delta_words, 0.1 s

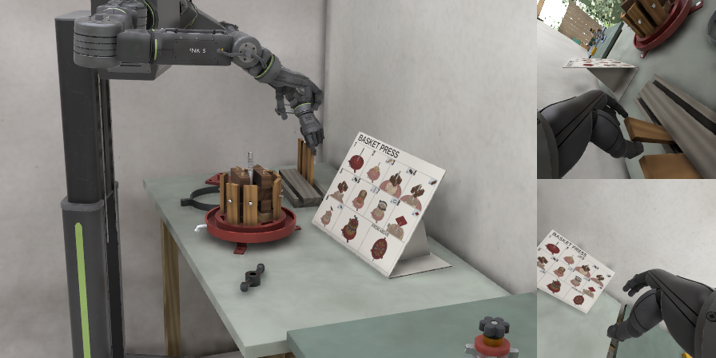R 70 397 1736, 22 96 16, 92 -26 29, 59, tips 12 4 105, 20 75 105, 6 75 106, -9 34 55, -18 33 50. L 145 708 2509, 20 98 5, -23 0 97, 30, tips 13 -10 104, 12 -68 105, 6 -37 62, -8 -34 56, -18 -33 50. Base. Camera 847, 0 31 95, 100 -1 0

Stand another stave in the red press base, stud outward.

R right 0 tipaway 0 open 1t500500500i500500500m500500500r500500499l500500499 L right 0 tipaway 0 close 3t500497500i501503500m500500500r500500500l500500499 B500500500
